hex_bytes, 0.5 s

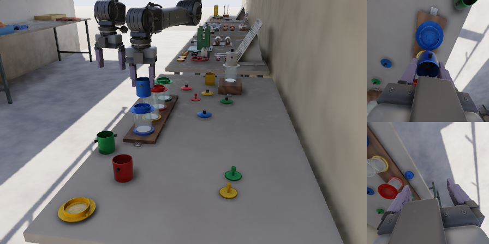R -288 283 1184, 0 100 0, -92 0 40, 94. L -139 298 993, 0 100 1, -99 0 11, 52. Base. Camera 469, 0 41 91, 100 0 0

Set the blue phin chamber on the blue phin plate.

800800800800800800000A7F7C58507F97EC88F883800800800
